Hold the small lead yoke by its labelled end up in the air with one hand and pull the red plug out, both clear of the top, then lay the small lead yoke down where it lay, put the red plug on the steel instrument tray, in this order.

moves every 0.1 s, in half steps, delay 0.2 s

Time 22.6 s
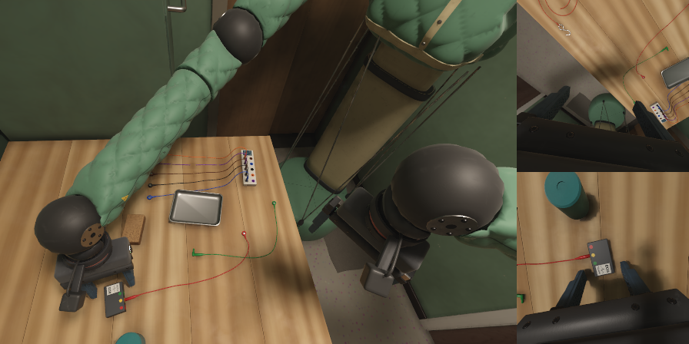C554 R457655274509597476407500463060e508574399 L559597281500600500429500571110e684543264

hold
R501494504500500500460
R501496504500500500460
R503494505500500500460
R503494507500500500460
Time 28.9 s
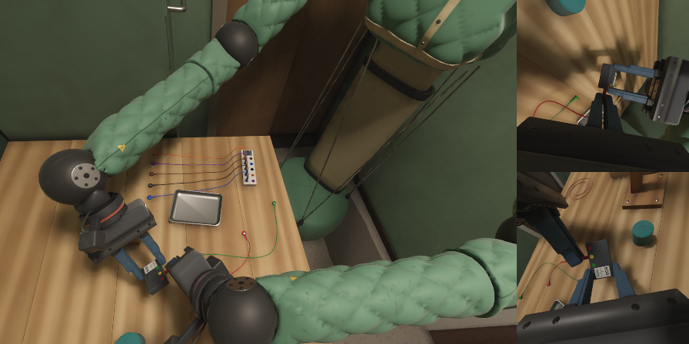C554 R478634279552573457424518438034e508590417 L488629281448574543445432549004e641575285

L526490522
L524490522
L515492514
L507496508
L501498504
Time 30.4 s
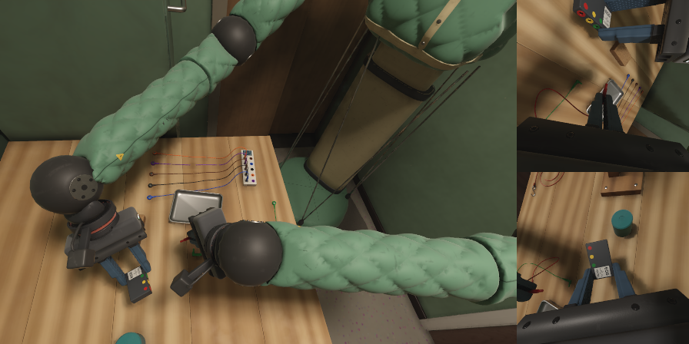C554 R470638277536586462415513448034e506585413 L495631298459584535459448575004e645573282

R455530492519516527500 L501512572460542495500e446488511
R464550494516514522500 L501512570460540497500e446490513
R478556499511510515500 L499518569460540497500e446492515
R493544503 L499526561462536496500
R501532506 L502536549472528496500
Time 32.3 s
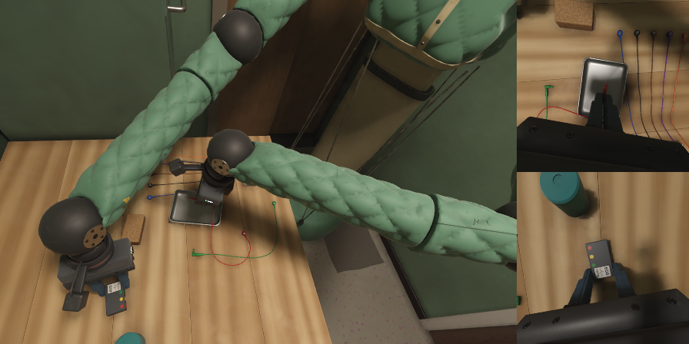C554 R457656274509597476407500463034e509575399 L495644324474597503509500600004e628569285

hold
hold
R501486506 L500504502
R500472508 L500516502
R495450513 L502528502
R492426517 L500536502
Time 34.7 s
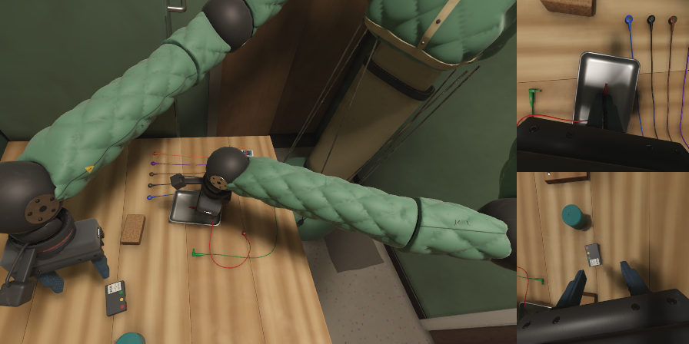C554 R451632273509597476407500463060e502569401 L494656324474597503509500600004e628573288

hold
hold
hold
hold
hold
hold
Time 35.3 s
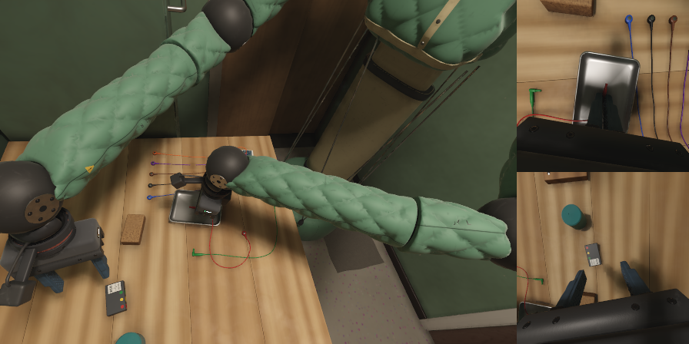C554 R451632273509597476407500463060e502569401 L495656324474597502509500600008e627573288

L502492500
L506480501
L510462500
L514446501e506488489
L518438500e509488488
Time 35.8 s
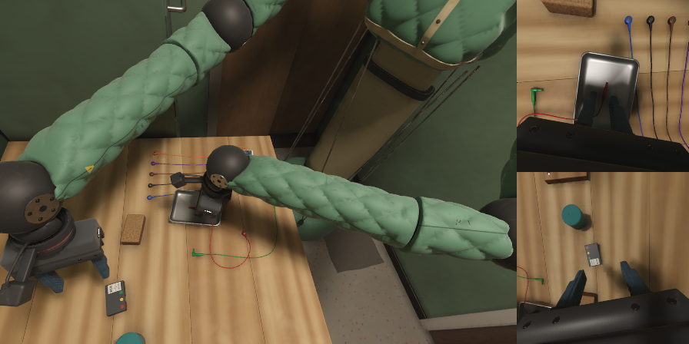C554 R451632273509597476407500463060e502569401 L495654324474597502508500600023e628572288

L520436502
L516442499
L510456500
L505474503
L503488503
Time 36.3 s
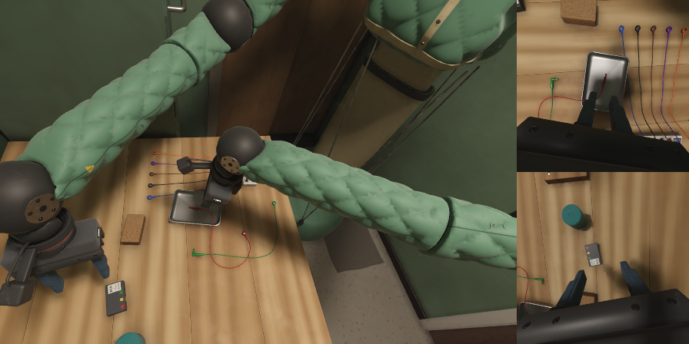C554 R451632273509597476407500463060e502569401 L499640323474597502508501600023e632567283

R501496504
hold
hold
hold
hold
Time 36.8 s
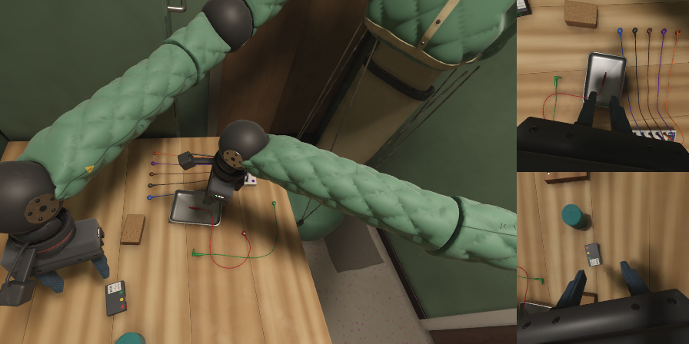C554 R451632273509597476407500463060e502569401 L500637323474597502508500600023e633566282

hold
hold
hold
hold
hold
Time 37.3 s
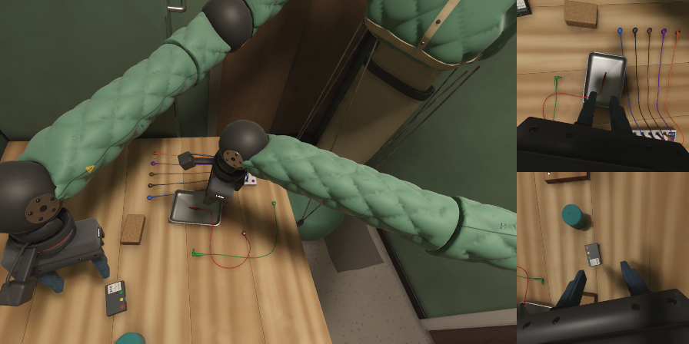C554 R451632273509597476407500463060e502569401 L500637323474597502508500600023e633566282

done
